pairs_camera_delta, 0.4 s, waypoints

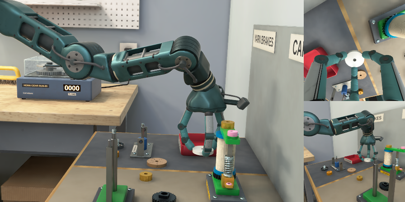R 128 113 990, -3 98 20, -83 9 -55, 46, tips 0 -30 152, 27 16 152, -27 16 152. Camera 365, 3 -98 -20

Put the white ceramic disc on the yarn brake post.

position x=+1 y=-64 z=-13 rotation rx=+0.0 ry=-0.1 rz=+0.1 grip=-15 thumb thumb_x=+0 thumb_y=+16 thumb_z=-6 index index_x=-21 index_y=-11 index_z=-9 middle middle_x=+19 middle_y=-12 middle_z=-9
